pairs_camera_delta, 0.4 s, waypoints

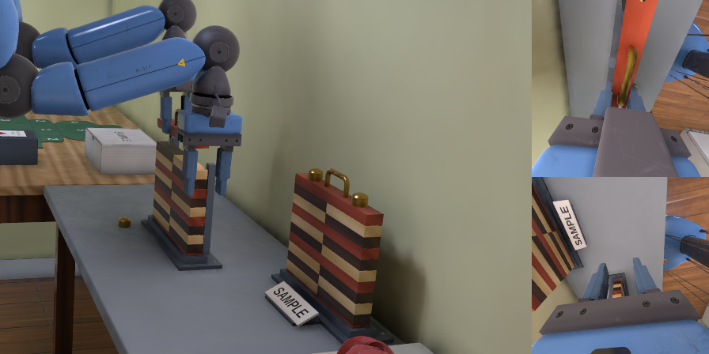R -100 16 1306, -9 97 23, -93 0 -38, 44. L -180 -100 1603, -3 98 20, -92 4 -38, 30. Base. Camera 520, 9 -97 -23

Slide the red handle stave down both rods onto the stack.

R: position x=+0 y=+0 z=+0 | L: position x=+0 y=+2 z=+0 rotation rx=+0.4 ry=-0.4 rz=-0.4 grip=-29 | base forward=+0 left=+0 turn_left=+0.0
